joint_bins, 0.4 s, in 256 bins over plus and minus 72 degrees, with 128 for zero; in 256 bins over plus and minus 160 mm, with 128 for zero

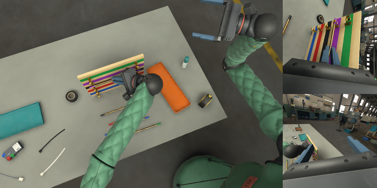R joints 51 40 9 134 -125 90 -2, 641 -377 490, 95 30 -12, 32 -87 38, 110. L joints 91 16 -86 103 -147 100 153, 846 -104 207, 83 18 -53, 55 -38 74, 7. Torso joints 527. Camera 532 127 1063, 19 -27 -94, -82 -57 -1

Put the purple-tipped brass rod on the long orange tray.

128 128 128 128 128 128 128 255 129 128 130 128 130 129 127 0 128
